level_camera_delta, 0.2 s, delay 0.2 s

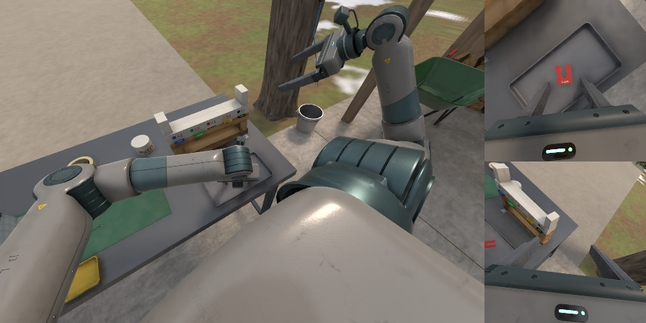R 164 305 587, -62 63 46, 40 -26 88, 128. L -17 585 322, -2 95 33, 100 0 3, 76. Camera 607, 0 82 58, 100 0 0

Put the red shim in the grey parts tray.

R500500500500500500500 L500480499503500500500
